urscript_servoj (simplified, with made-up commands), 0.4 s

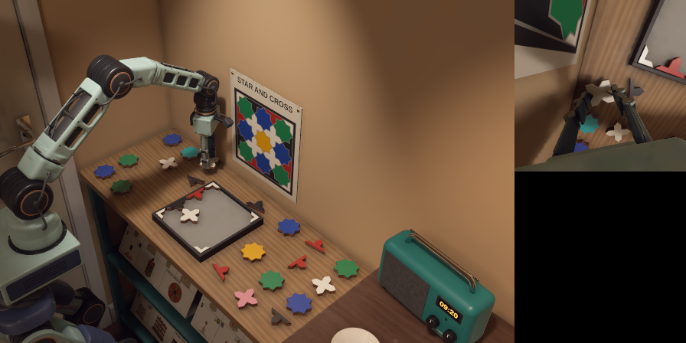R joints -1 47 4 74 -3 58 62, 636 42 53, 1 1 -100, -83 -55 -1, 50. Torso joints 313. Base. Camera -299 -1237 1241, 52 58 -62, 75 -67 0
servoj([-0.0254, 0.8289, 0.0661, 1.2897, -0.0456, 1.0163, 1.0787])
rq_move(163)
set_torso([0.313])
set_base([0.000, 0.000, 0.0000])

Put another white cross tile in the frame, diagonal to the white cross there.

servoj([0.0637, 0.7166, 0.0703, 1.4082, -0.0446, 1.0148, 0.9570])
rq_move(179)
